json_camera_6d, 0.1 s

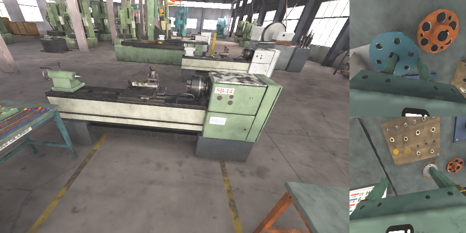R -1732 295 419, -5 84 54, -10 53 -84, 110. L -1903 705 195, -5 84 55, 40 -48 78, 50. Base. Camera 863, 6 -84 -54
{"right": {"position": [-1.732, 0.295, 0.419], "rotation": [0.994, 0.097, -0.057, -0.100, 0.531, -0.842], "gripper": 0.110}, "left": {"position": [-1.903, 0.705, 0.195], "rotation": [-0.916, -0.254, 0.312, 0.399, -0.485, 0.778], "gripper": 0.050}, "base": [0.000, 0.000, 0.000]}

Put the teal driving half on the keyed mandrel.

{"right": {"position": [-1.731, 0.295, 0.420], "rotation": [0.994, 0.098, -0.057, -0.100, 0.530, -0.842], "gripper": 0.110}, "left": {"position": [-1.896, 0.677, 0.178], "rotation": [-0.873, -0.307, 0.380, 0.484, -0.445, 0.753], "gripper": 0.040}, "base": [0.000, 0.000, 0.000]}
